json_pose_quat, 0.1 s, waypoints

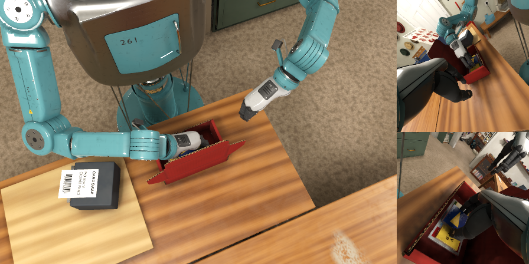R 419 10 35, 1 0 -100, 0 100 0, 53, tips 16 9 125, 21 77 126, 4 78 125. L 413 201 131, 2 -9 -100, -26 96 -9, 11, tips 15 -29 124, 15 -66 125, 6 -44 74. Base. Camera 705 -64 930, -34 13 -93, 37 93 -1
{"right": {"position": [0.419, 0.010, 0.035], "rotation": [0.003, 0.000, 1.000, 0.000], "gripper": 0.053, "thumb": [0.016, 0.009, 0.125], "index": [0.021, 0.077, 0.126], "middle": [0.004, 0.078, 0.125]}, "left": {"position": [0.413, 0.201, 0.131], "rotation": [0.006, -0.132, 0.990, -0.044], "gripper": 0.011, "thumb": [0.015, -0.029, 0.124], "index": [0.015, -0.066, 0.125], "middle": [0.006, -0.044, 0.074]}, "base": [0.000, 0.000, 0.000]}

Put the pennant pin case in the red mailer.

{"right": {"rotation": [0.000, -0.004, 1.000, -0.001], "gripper": 0.057, "thumb": [0.016, 0.008, 0.125], "index": [0.021, 0.081, 0.126], "middle": [0.004, 0.081, 0.125]}, "left": {"position": [0.413, 0.201, 0.132], "rotation": [0.005, -0.127, 0.991, -0.041], "gripper": 0.006, "thumb": [0.015, -0.032, 0.124], "index": [0.015, -0.062, 0.125], "middle": [0.006, -0.044, 0.075]}, "base": [-0.001, 0.001, 0.000]}
